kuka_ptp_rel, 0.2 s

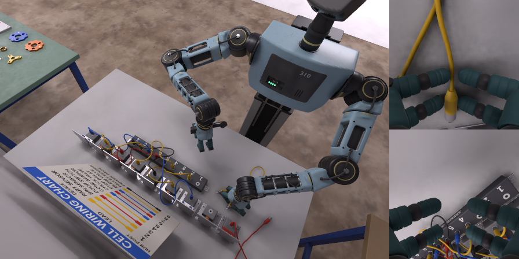R joints 51 54 -60 123 70 -99 16, 392 -191 155, 1 0 -100, 71 71 0, 25, tips 19 -21 109, 19 21 109, -19 21 109, -19 -21 109. L joints 59 14 -86 67 63 -76 -48, 493 51 -8, 0 0 -100, 24 97 0, 7, tips 19 11 108, 19 -12 108, -19 -20 108, -19 12 108. Torso joints 771. Base. Camera 806 -30 930, -49 -24 -84, -52 85 6

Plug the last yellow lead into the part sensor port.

R: PTP_REL {A1 0.02, A2 -0.06, A3 -0.01, A4 -0.11, A5 0.00, A6 -0.01, A7 -0.06}
L: PTP_REL {A1 -0.05, A2 -0.14, A3 0.00, A4 -0.31, A5 0.01, A6 0.09, A7 -0.14}
L: GRIP(0.0)
L: SET_thumb({thumb_x 0.0, thumb_y -1.7, thumb_z 0.3})
L: SET_index({index_x 0.0, index_y 2.7, index_z 0.3})
L: SET_ring({ring_x 0.0, ring_y -2.6, ring_z 0.2})
